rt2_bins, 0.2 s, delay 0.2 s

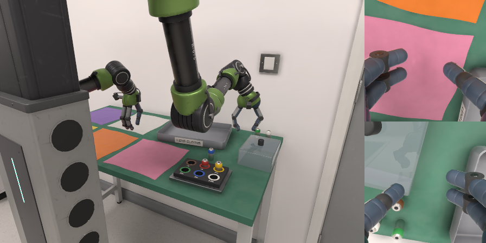R 565 -246 107, 0 0 -100, -42 91 1, 46, tips 0 -32 146, 12 31 146, -12 31 147. L 321 160 111, 0 0 -100, 98 17 0, 39, tips 0 29 145, 12 -27 146, -12 -28 146. Base. Camera -339 -539 469, 78 53 -35, 56 -83 0

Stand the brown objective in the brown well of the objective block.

0 145 123 123 128 128 122 163 128 128 128 128 128 128 128 128 128 128 128 128 128 128 128 175 128 128 128 128 128 128 128 128 128 128 128 128
